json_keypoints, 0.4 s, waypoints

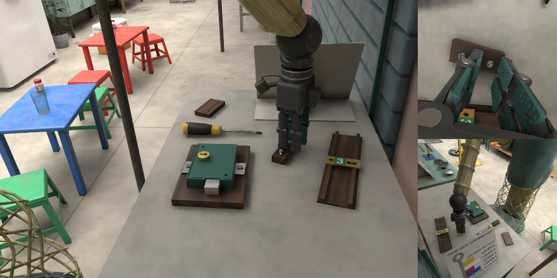R 861 -18 838, -1 0 -100, 62 78 0, 24. Camera 638 -699 1276, 4 85 -52, 99 -10 -8
{"arm": {"points": [861.9, -18.4, 958.1, 847.5, -35.1, 838.1, 875.0, -0.6, 838.1]}}

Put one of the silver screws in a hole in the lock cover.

{"arm": {"points": [861.6, -19.3, 958.5, 854.8, -26.6, 838.5, 867.4, -10.9, 838.6]}}
